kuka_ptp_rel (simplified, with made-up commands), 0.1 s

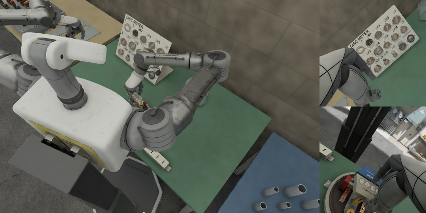R joints 79 34 -84 117 115 -64 -70, 384 24 166, -2 0 -100, -93 37 2, 21, tips 14 25 134, 16 76 135, 7 48 68, -11 47 60. L joints 68 107 -78 127 94 -35 7, 526 440 314, 0 0 -100, -87 50 0, 12, tips 15 -31 134, 16 -71 135, 7 -47 80, -11 -43 71. Torso joints 867. Base. Camera -140 -338 1044, 50 21 -84, 39 -92 1

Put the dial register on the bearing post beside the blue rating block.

R: PTP_REL {A1 -0.18, A2 -0.09, A3 -0.13, A4 -0.13, A5 -0.21, A6 0.05, A7 -0.10}
R: GRIP(5.3)
R: SET_thumb({thumb_x 0.0, thumb_y 0.0, thumb_z -1.0})
